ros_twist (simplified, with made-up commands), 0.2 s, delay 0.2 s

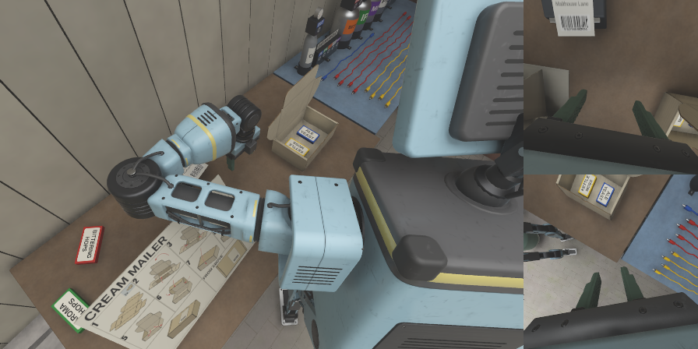R 598 -151 332, 1 19 -98, 99 11 3, 36. L 353 403 157, 1 3 -100, 80 -60 -1, 82. Base. Camera -127 364 858, 52 -4 -86, 5 -100 7

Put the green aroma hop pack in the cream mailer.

right_twist: {linear: {x: 0.000, y: 0.000, z: 0.000}, angular: {x: 0.00, y: 0.00, z: 0.00}}
right_gripper: {position: 0.036}
left_twist: {linear: {x: -0.071, y: 0.256, z: -0.036}, angular: {x: -0.24, y: 0.16, z: -0.02}}
left_gripper: {position: 0.082}
cmd_vel: {linear: {x: 0.000, y: 0.000}, angular: {z: 0.00}}
